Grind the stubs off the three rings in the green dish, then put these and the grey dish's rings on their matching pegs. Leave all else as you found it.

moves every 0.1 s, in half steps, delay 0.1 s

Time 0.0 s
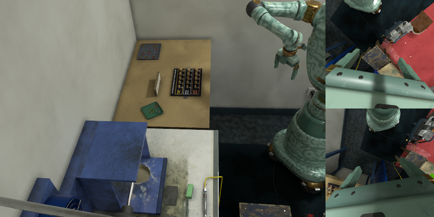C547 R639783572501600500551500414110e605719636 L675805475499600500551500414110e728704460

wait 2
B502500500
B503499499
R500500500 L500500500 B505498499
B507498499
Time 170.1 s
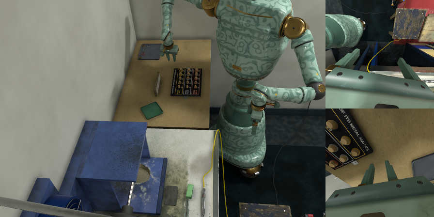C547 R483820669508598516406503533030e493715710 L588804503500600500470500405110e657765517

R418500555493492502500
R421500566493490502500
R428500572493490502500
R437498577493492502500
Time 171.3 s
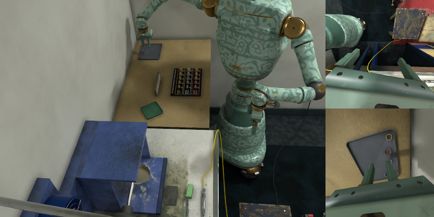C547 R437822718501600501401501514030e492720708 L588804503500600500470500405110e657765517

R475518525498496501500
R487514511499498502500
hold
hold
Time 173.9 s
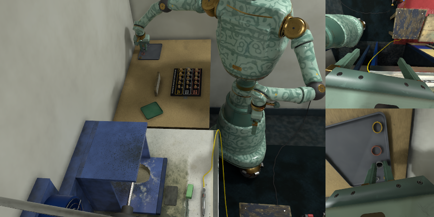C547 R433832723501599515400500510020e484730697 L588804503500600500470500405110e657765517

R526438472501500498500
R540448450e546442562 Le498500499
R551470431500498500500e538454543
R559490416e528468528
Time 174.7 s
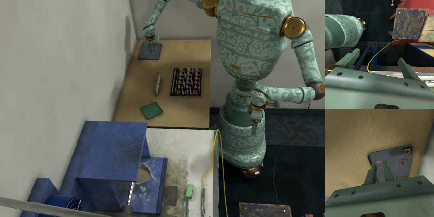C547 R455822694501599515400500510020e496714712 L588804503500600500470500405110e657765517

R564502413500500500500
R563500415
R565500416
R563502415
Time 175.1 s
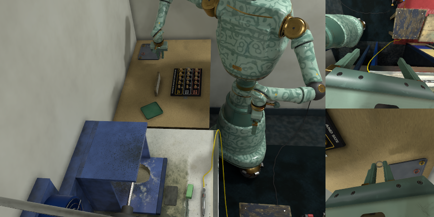C547 R468822677501599515400499509020e495714711 L588804503500600500470500405110e657765517

R563502415
R563500415
R563500415
R563500415
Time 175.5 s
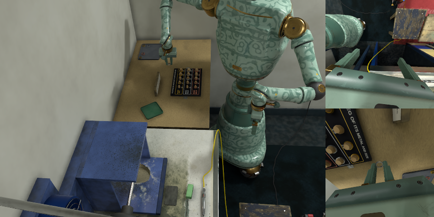C547 R484822656501599515400500510020e488721704 L588804503500600500470500405110e657765517

R564500413
R564500413498500499500e463544435
R564500413e462540424
R558500418
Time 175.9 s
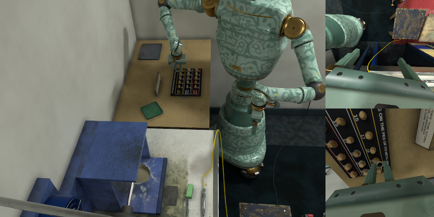C547 R497822639501599515400500509020e482729694 L588804503500600500470500405110e657765517

R557504424
R547510438
R531518460
R515518481
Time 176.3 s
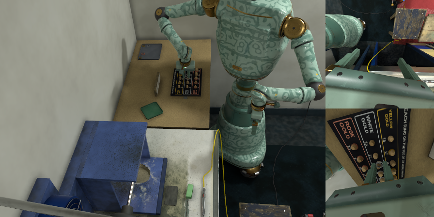C547 R509825624502599515400500509020e476739674 L588804503500600500470500405110e657765517

R506510493
hold
hold
hold
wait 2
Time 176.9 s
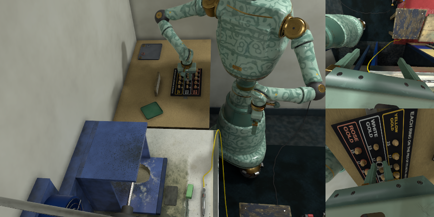C547 R510826623502599515400500509020e476740672 L588804503500600500470500405110e657765517

hold
R502508501
R502516501
R500520500
R500520500
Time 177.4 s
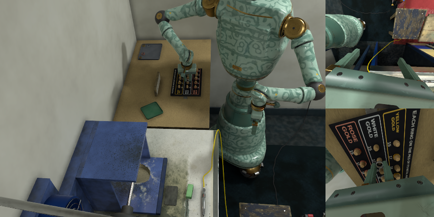C547 R510828623502599515400500509020e477741672 L588804503500600500470500405110e657765517

R499520502
R500516500500500500510
R502510501500500500505
hold
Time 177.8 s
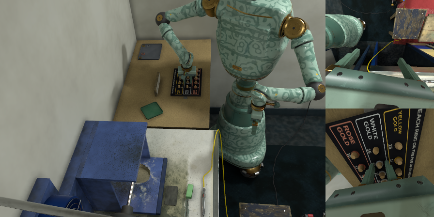C547 R510833623502599515400500509024e477744671 L588804503500600500470500405110e657765517

hold
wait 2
R500496500
R499480502
R498462506
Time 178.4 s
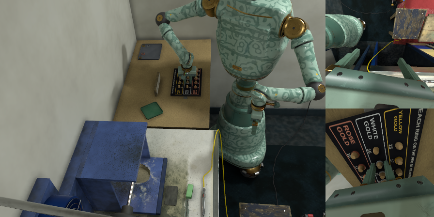C547 R510832623502599515400500509025e477744671 L588804503500600500470500405110e657765517

R491448520
R478442538500502500500
R463460563
R454486583502502501500
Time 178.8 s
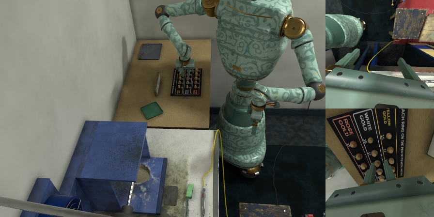C547 R505820631502599514401500510025e478734684 L588804503500600500470500405110e657765517

R449498592502504501500
R449500592
R448500590500502500500
R448500590500504500500
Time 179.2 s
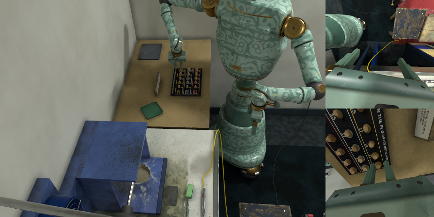C547 R494820648502599515401500512025e484726698 L588804503500600500470500405110e657765517

R448498590
R450498590502502501500e542466546
R447500592502504501500
R448500590
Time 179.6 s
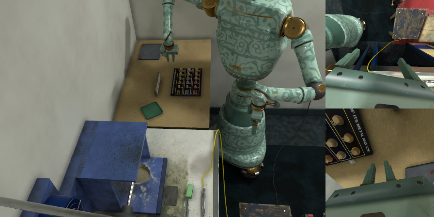C547 R481820671502599515401500515025e496715712 L588804503500600500470500405110e657765517

R450500590500502500500
R450498590500504500500
R450498588e521490516
R448500588500502500500e517496513
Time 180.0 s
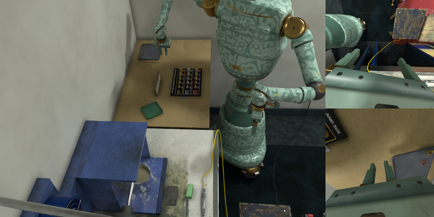C547 R469820690503599514402500517025e501711716 L588804503500600500470500405110e657765517

R448500590500502500500e509500506
R450500588502504501500e500502500
R448498588e495506497
R448500588500502500500e491518496
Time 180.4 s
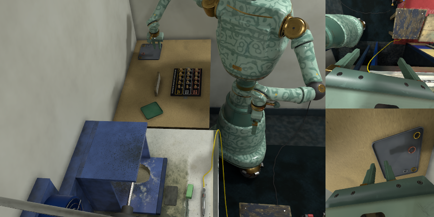C547 R457820710503599515402500520025e502711717 L588804503500600500470500405110e657765517

R448500590500502500500
R450502588500502500500
R456504584500504500500
R461508572
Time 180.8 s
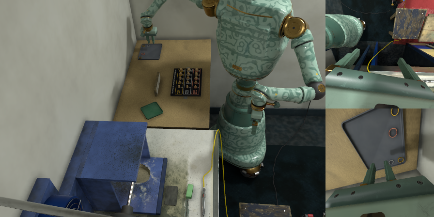C547 R445821729504599514403501522025e497717713 L588804503500600500470500405110e657765517

R470514550
R482520530502500501500
R490514514
hold
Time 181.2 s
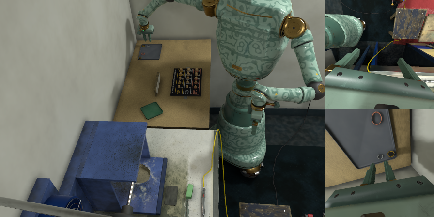C547 R440824737503599514403500523025e490724706 L588804503500600500470500405110e657765517

hold
hold
hold
hold
hold
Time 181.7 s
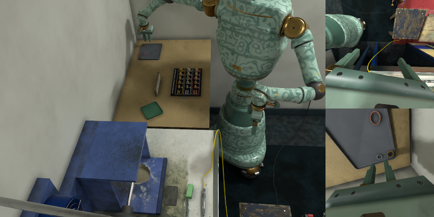C547 R440824737503599515403500523025e490724706 L588804503500600500470500405110e657765517

hold
hold
R502500501
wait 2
R500500500
hold
R500502500
R499514502500498500500
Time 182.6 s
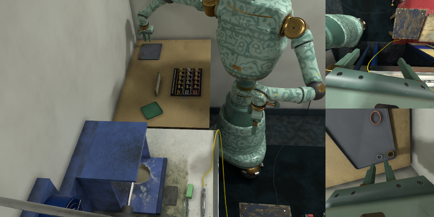C547 R440824737503599515403500523025e490724706 L588804503500600500470500405110e657765517

R499528504500494500500
R498534501500494500500e483536471
R498536501500496500500e491542477
R499532502
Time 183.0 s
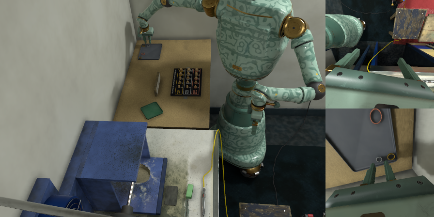C547 R440831737503599515402500519025e486731699 L588804503500600500470500405110e657765517

R500524500
R502514501
hold
hold
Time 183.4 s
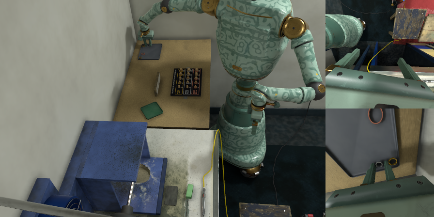C547 R440835737503599515402501519025e486736697 L588804503500600500470500405110e657765517

hold
R500500500500500500475
hold
R500500500
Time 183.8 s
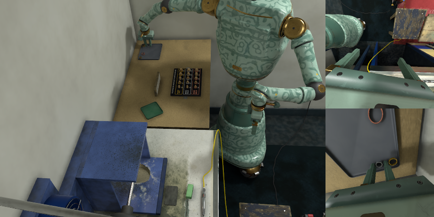C547 R440836737503599515402500519018e486736697 L588804503500600500470500405110e657765517

hold
R500490500
R502474499
R508456492
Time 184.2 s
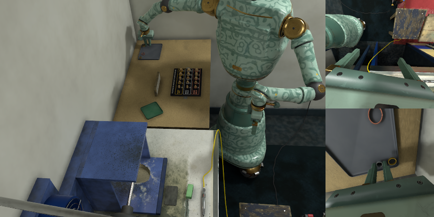C547 R440833737503599515402500519017e486732699 L588804503500600500470500405110e657765517

R517444475
R526448457e546426562 Le500498500
R535466435
R542484416502498501500
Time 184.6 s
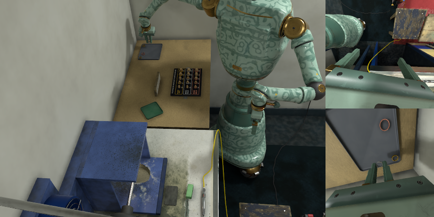C547 R446823728503599514402500519017e494716711 L588804503500600500470500405110e657765517

R544494408
R548498411
R550500412e511484507
R548502409
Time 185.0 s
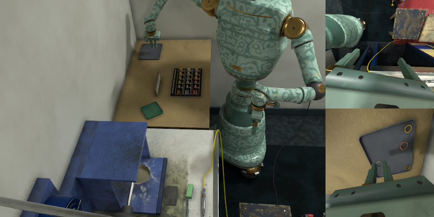C547 R456822708502599515402500518017e498710713 L588804503500600500470500405110e657765517

R548502409
R548500409
R548500411
R548500411
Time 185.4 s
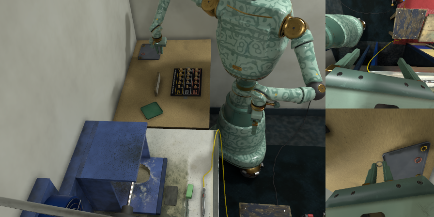C547 R466822690503599515402500518017e497709713 L588804503500600500470500405110e657765517

R548500411
R548502411500500500500
R548502411
R548500411
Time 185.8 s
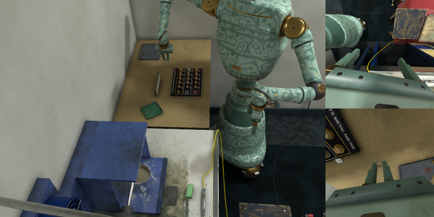C547 R478823668503599515402500518017e492715708 L588804503500600500470500405110e657765517

R548500409
R546500409
R546500409498502501500
R548500411
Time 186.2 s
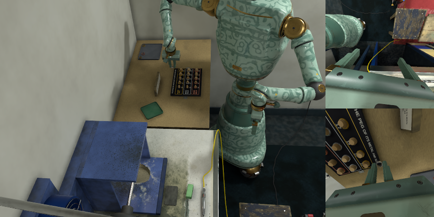C547 R489823648503599515402500519017e485725699 L588804503500600500470500405110e657765517

R548498411e469552436
R548500411e468548424
R546500409e474552419
R545502413e480552416
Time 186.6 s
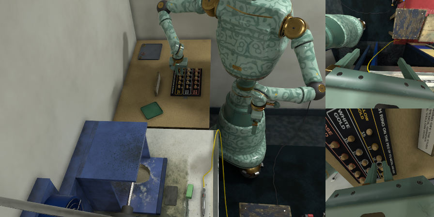C547 R500822628503599515402500519017e479737683 L588804503500600500470500405110e657765517

R543504420
R535508435
R524518455
R515520475
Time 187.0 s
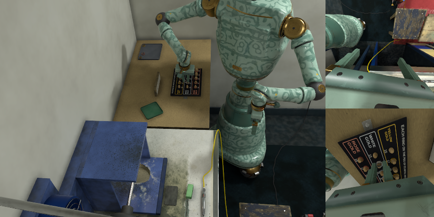C547 R508825614503599515402500519017e477745668 L588804503500600500470500405110e657765517

R506510491
hold
R499500502
hold
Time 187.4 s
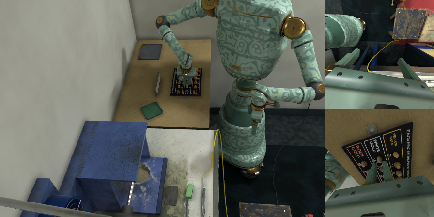C547 R509826613503599515402500519017e477747667 L588804503500600500470500405110e657765517

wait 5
R500498500
hold
hold
R500508500
R500516500
R500520500
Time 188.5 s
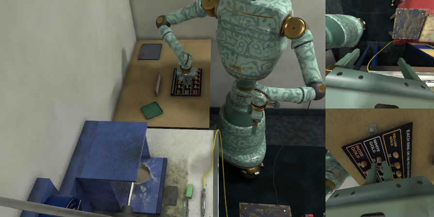C547 R509827613503599515402500519017e478747666 L588804503500600500470500405110e657765517

R499520502
R500518500
R500516500500500500510
R500510500500500500507
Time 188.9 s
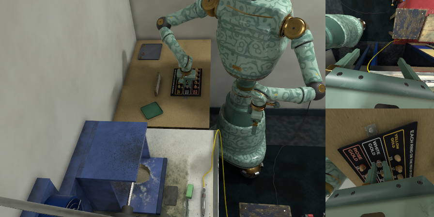C547 R509832613503599515402500519019e478749666 L588804503500600500470500405110e657765517

hold
hold
R502496501
R499480502
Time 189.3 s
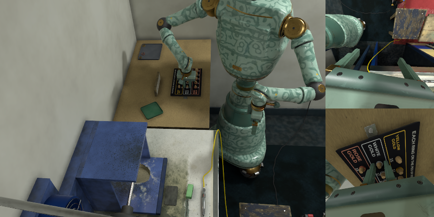C547 R509833613503599515402500519024e478750666 L588804503500600500470500405110e657765517

R497462505499504502500
R487448519499516504500
R472440536500528508500
R456460559497536510500
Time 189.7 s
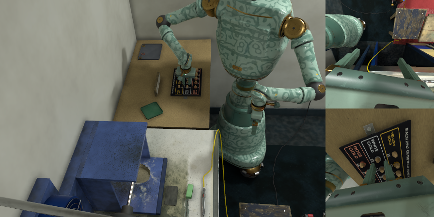C547 R506823615502599514404498527024e477743672 L588804503500600500470500405110e657765517

R445486579495540511503
R439498585495542511500
R439500585495542511500
R437500583495540511500
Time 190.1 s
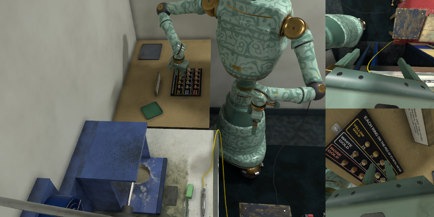C547 R493820632497599510417492555027e482731692 L588804503500600500470500405110e657765517

R437498583495540511500
R437498585495540511500
R439500585495540511503
R439500585495540511500
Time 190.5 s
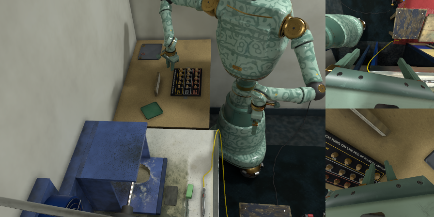C547 R479820650492599508439489578027e488719704 L588804503500600500470500405110e657765517

R437498585495540513500
R437498585495540513500
R439498583495540511503e526478525
R439498585495540511500
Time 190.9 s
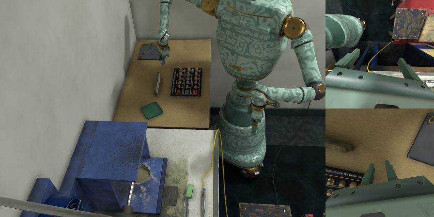C547 R465820669486599507467488594033e494711710 L588804503500600500470500405110e657765517

R437500585495540511500
R439500585495540511500
R439498583495540511500
R439496585495540511500
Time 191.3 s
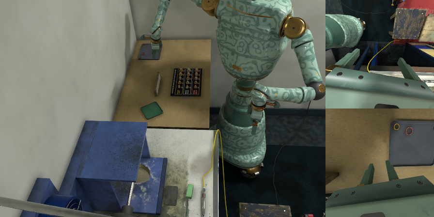C547 R450820688480598509499491600033e497710712 L588804503500600500470500405110e657765517

R439498583495540511500
R442502580495538511500
R448506571495534511500
R464514551496526509500
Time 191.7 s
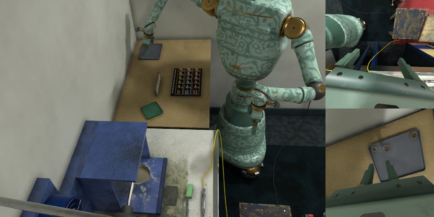C547 R437821706475596511529497596033e495712712 L588804503500600500470500405110e657765517

R478520529497518505500
R491514512499510502500
hold
hold
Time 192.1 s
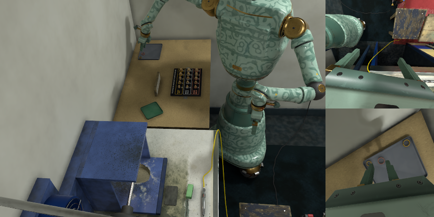C547 R432824711473596512541500591033e494715710 L588804503500600500470500405110e657765517

hold
hold
R500500500
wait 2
R495514505
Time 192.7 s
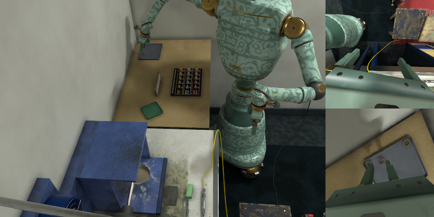C547 R432824711473596513540499591033e494715710 L588804503500600500470500405110e657765517

R490530508
R489536510
R492536506
R497534503498502499500
